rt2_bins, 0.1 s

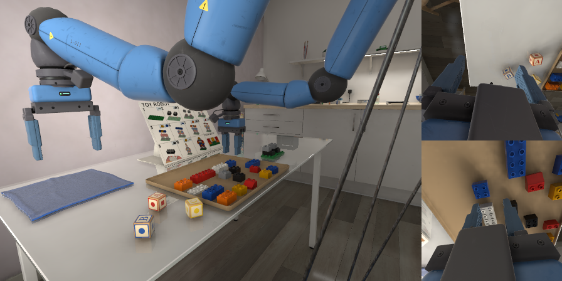R 537 -167 75, 0 -1 -100, -99 -11 0, 41. L 509 373 183, 0 0 -100, 0 -100 0, 94. Base. Camera -17 484 276, 70 -69 -19, -70 -71 -3

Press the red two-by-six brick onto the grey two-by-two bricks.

0 128 146 128 128 128 128 143 128 128 128 128 128 128 0 128 128 128
